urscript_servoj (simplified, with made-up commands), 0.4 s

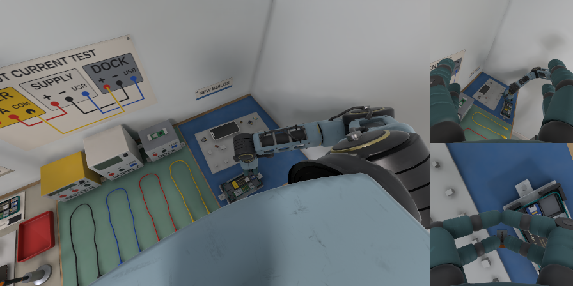R joints 22 63 -71 121 35 -87 -88, 276 -298 57, -3 -31 -95, -88 46 -12, 0, tips 19 -7 108, 19 7 108, -19 11 110, -19 -9 110. L joints 42 52 18 93 -51 94 -99, 427 312 652, 25 -96 -7, -88 -26 40, 112, tips 19 66 131, 19 -66 131, -19 -66 131, -19 66 131. Torso joints 899. Base. Head -28 60. Camera 111 -31 720, 44 -24 -87, -48 -88 0
right: servoj([0.3869, 1.0966, -1.2383, 2.1160, 0.6132, -1.5155, -1.5358])
right: rq_move(255)
right: set_thumb([0.019, -0.007, 0.108])
right: set_index([0.019, 0.007, 0.108])
right: set_middle([-0.019, 0.011, 0.110])
right: set_ring([-0.019, -0.009, 0.110])
left: servoj([0.7349, 0.9062, 0.3166, 1.6287, -0.8902, 1.6397, -1.7282])
left: rq_move(0)
left: set_thumb([0.019, 0.066, 0.131])
left: set_index([0.019, -0.066, 0.131])
left: set_middle([-0.019, -0.066, 0.131])
left: set_ring([-0.019, 0.066, 0.131])
set_torso([0.899])
set_base([0.000, 0.000, 0.0000])
set_head([-0.4966, 1.0489])

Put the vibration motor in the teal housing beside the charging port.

right: servoj([0.4233, 1.0156, -1.4133, 2.0935, 0.4445, -1.6568, -1.8866])
right: set_index([0.019, 0.005, 0.107])
right: set_middle([-0.019, 0.006, 0.107])
right: set_ring([-0.019, -0.005, 0.107])
